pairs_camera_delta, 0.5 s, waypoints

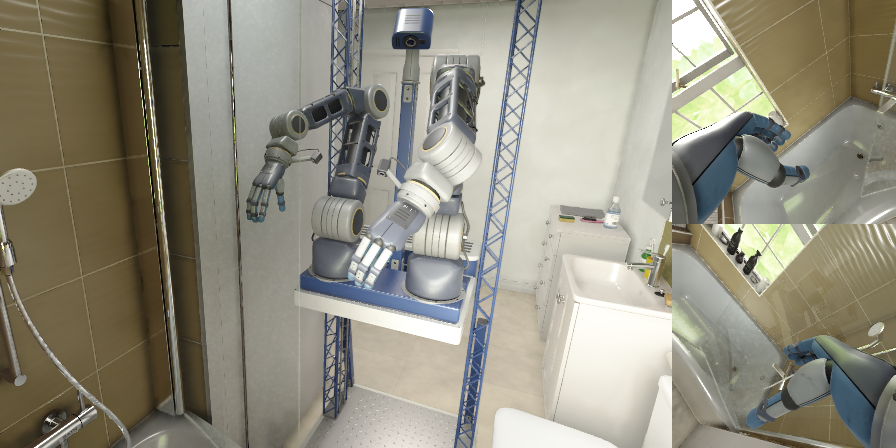R -151 -27 969, -3 96 29, -40 26 -88, 81, tips 13 -10 103, 18 89 104, 3 90 105, -11 90 102. L 44 67 635, -36 82 45, 49 -25 84, 43, tips 13 -12 104, 18 -67 105, 3 -69 105, -10 -67 102. Camera 1422, 3 -96 -29

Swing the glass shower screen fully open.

R: position x=+0 y=+0 z=+0 | L: position x=-73 y=+1 z=+45 rotation rx=+14.9 ry=-0.5 rz=+31.4 grip=-2 thumb thumb_x=+0 thumb_y=+0 thumb_z=+0 index index_x=+0 index_y=+0 index_z=+0 middle middle_x=+0 middle_y=+2 middle_z=+0 ring ring_x=+0 ring_y=+0 ring_z=+0
